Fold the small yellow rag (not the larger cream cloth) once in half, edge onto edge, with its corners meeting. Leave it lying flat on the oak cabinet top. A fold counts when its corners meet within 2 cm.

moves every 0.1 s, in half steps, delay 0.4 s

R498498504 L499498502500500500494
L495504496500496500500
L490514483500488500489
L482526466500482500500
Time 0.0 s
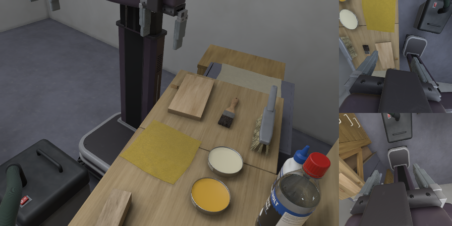C540 R411581466500600500418500557094e411475516 L503579417500600500419501558094e494472464

L477538453500474500487
L472546443498470499500
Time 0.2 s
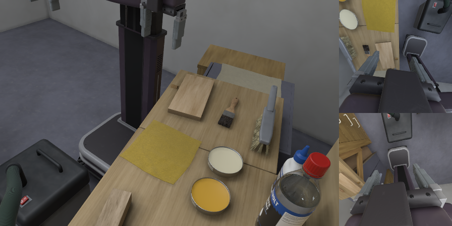C540 R411581466500600500418500557094e411475516 L502580416500600500418500557088e494472463

L470550437498466499487
L469554435498464499500
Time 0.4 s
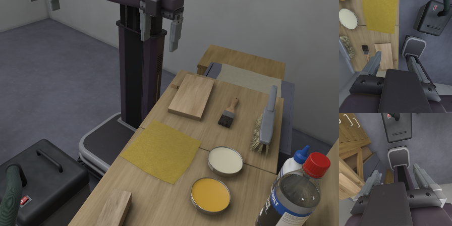C540 R411581466500600500418500557094e411475516 L501582414500600500415500553077e494473461

L469556435498464499487
L468558437498464499500
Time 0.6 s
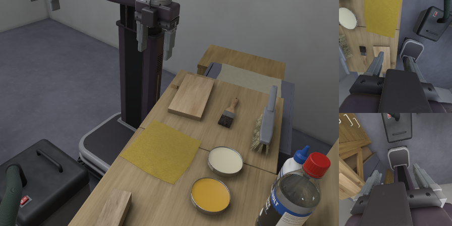C540 R411581466500600500418500557094e411475516 L499586408500600500410500544064e493477456

L468558437498464499492
L469560439498462499500
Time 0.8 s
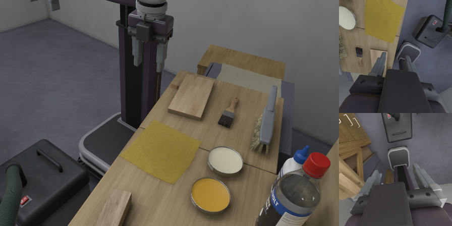C540 R411581466500600500418500557094e411475516 L495594399501600500404501529051e491485445

L470564442498462499500
L474562448496466498500
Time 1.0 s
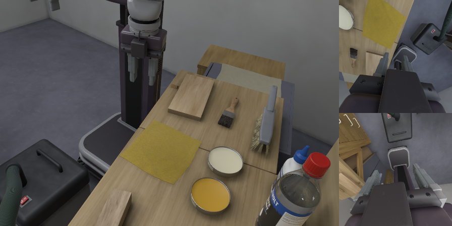C540 R411581466500600500418500557094e411475516 L491600391501600501401501516038e489492439

L479558456496470498500
L485548468497476501500
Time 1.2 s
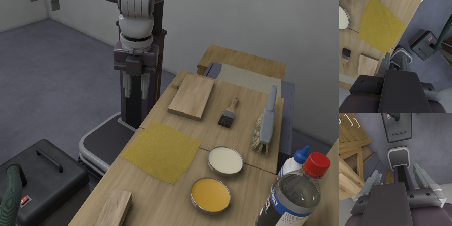C540 R411581466500600500418500557094e411475516 L488607385502600501400502502030e487500433

L490536478497482501500
L492520488497488501500
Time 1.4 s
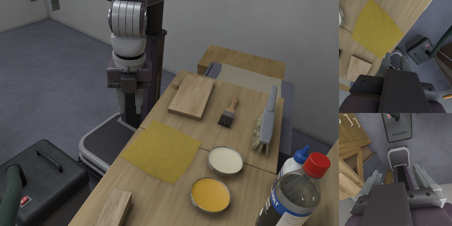C540 R411581466500600500418500557094e411475516 L485614378502600501401502489030e485509428

hold
L499498502498500499500
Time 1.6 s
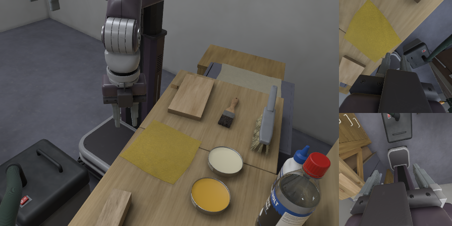C540 R411581466500600500418500557094e411475516 L484620375502600502402502480030e485516426

hold
hold
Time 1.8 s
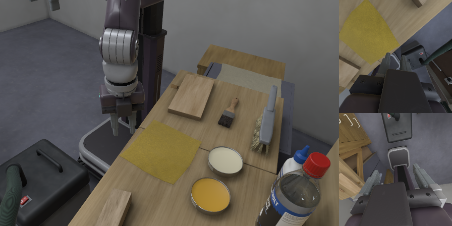C540 R411581466500600500418500557094e411475516 L483622373502600501403502475030e484519425

L500508500
L498524499
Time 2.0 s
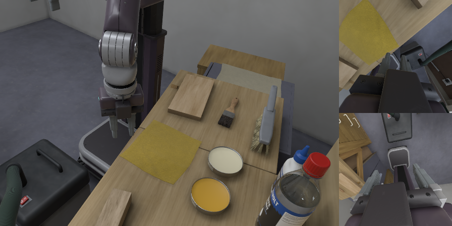C540 R411581466500600500418500557094e411475516 L483622373502600501403502475030e484520425

L499544497
L498560495
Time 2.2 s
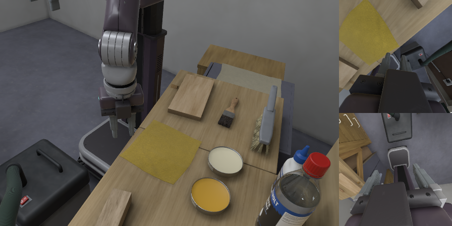C540 R411581466500600500418500557094e411475516 L483622373502600501403502475030e484520425

L498564495
L499556497
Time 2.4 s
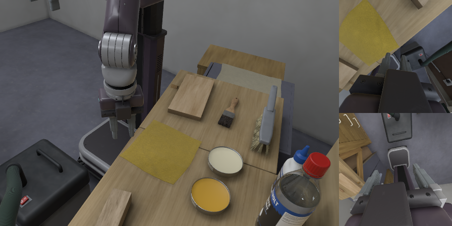C540 R411581466500600500418500557094e411475516 L483624372502600501403502475030e484520424

L500540500
L499526502
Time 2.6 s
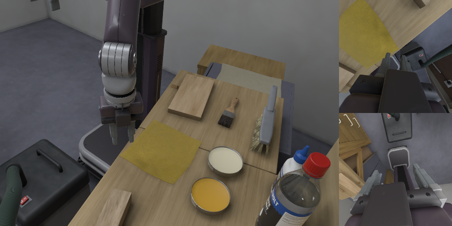C540 R411581466500600500418500557094e411475516 L483632372502600501403502475030e484528423

L499512502
hold
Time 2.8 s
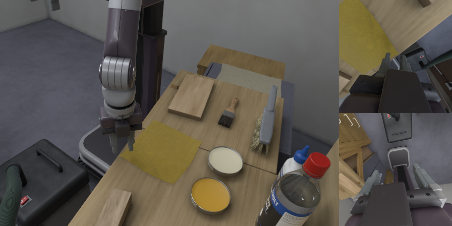C540 R411581466500600500418500557094e411475516 L482637371502600501403502475030e484532422

L500502504
hold
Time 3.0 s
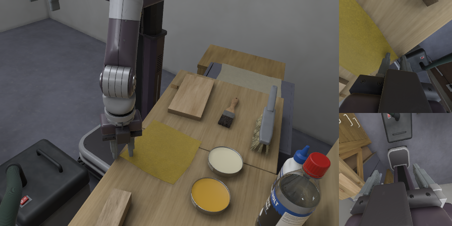C540 R411581466500600500418500557094e411475516 L482642371502600501403502475030e484538422

hold
L500504504
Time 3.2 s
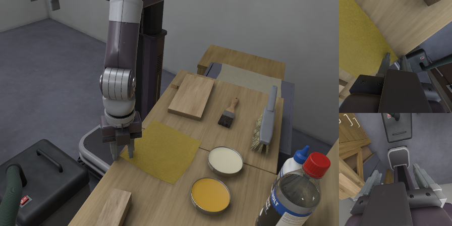C540 R411581466500600500418500557094e411475516 L482642371502600500403502475030e484538422

L500510504
L500512504
hold
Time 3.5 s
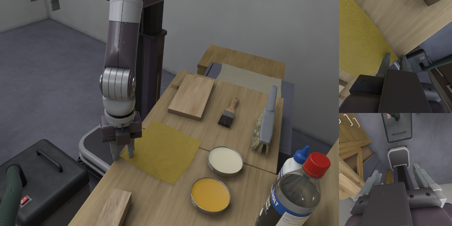C540 R411581466500600500418500557094e411475516 L482642371502600500403502475030e484538422

hold
L502506505501500503492
L507502505501500503485
